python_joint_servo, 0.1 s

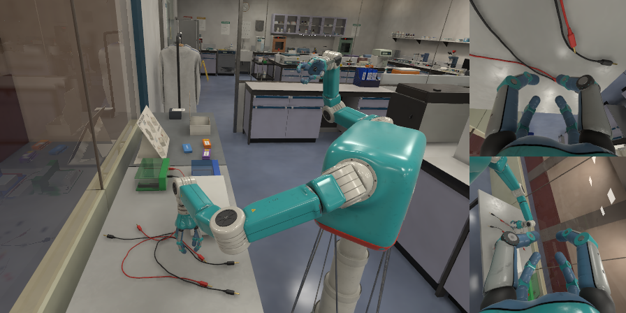R joints 71 52 0 115 114 -71 77, 338 -122 651, 13 97 -21, 95 -6 32, 39, tips 0 -27 123, 26 0 123, 0 26 123, -26 0 123. L joints 45 56 -45 81 68 -104 124, 453 428 106, -22 16 -96, 10 -98 -19, 40, tips 0 27 123, 26 0 123, 0 -27 123, -27 0 123. Torso joints 564. Base. Camera -105 1005 813, 51 -76 -41, -82 -57 5
right.servo_j([1.235, 0.905, -0.003, 2.008, 1.987, -1.245, 1.340])
right.gripper.move(0.039)
right.move_thumb(0.000, -0.027, 0.123)
right.move_index(0.026, 0.000, 0.123)
right.move_middle(0.000, 0.026, 0.123)
right.move_ring(-0.026, 0.000, 0.123)
left.servo_j([0.793, 0.978, -0.788, 1.418, 1.182, -1.811, 2.172])
left.gripper.move(0.040)
left.move_thumb(0.000, 0.027, 0.123)
left.move_index(0.026, 0.000, 0.123)
left.move_middle(0.000, -0.027, 0.123)
left.move_ring(-0.027, 0.000, 0.123)
torso.move(0.564)
base.move(0.000, 0.000, 0.000)

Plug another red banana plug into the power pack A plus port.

right.servo_j([1.235, 0.905, -0.003, 2.009, 1.987, -1.245, 1.340])
right.gripper.move(0.040)
right.move_index(0.027, 0.000, 0.123)
right.move_middle(0.000, 0.027, 0.123)
right.move_ring(-0.027, 0.000, 0.123)
left.servo_j([0.861, 0.900, -0.835, 1.321, 1.252, -1.824, 2.453])
left.gripper.move(0.041)
left.move_index(0.027, 0.000, 0.123)
